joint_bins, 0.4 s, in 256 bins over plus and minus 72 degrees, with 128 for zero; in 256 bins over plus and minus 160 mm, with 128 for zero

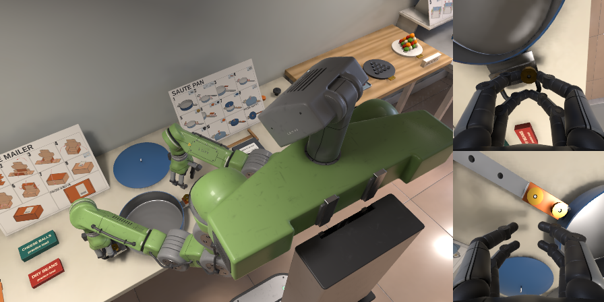R joints -37 43 7 51 136 125 49, 539 153 910, 0 0 -100, -57 82 0, 32, tips 18 -24 147, 18 24 146, -18 24 146, -18 -24 147. L joints 43 3 42 61 130 135 74, 418 507 881, 0 0 -100, -97 22 0, 18, tips 19 17 145, 18 -17 146, -18 -3 146, -18 6 145. Torso joints 760. Base. Camera -262 354 2041, 57 -28 -77, -48 -88 -3

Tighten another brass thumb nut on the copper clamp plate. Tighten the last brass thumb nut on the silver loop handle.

128 128 128 128 128 128 128 65 128 128 128 128 128 128 128 128 128 128 128 128 128 128 129 127 129 127 121 6 128 128 128 128 128 128 128 128 128 128 128 128 128 128 128 128
